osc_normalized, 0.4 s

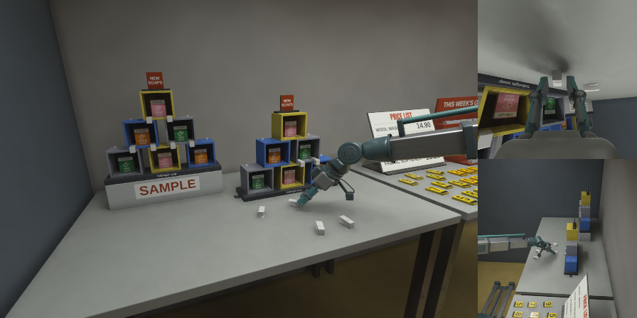R 715 479 36, 43 44 -79, -72 70 0, 33. Base. Camera 75 904 400, 92 -27 -27, -30 -95 -4

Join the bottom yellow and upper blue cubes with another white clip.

[0.010, 0.012, -0.047, 0.000, 0.000, 0.000, 0.31, 0.000, 0.000, 0.000]
